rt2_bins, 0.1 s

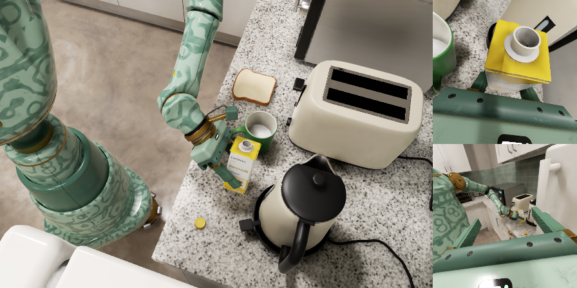R 440 -38 416, -29 96 -7, 95 29 9, 110. L 418 448 79, 70 36 -61, 65 -69 33, 56. Camera 660 262 816, -40 21 -89, 44 90 1

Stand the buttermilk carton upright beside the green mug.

0 128 128 128 128 128 128 0 123 126 125 134 134 136 137
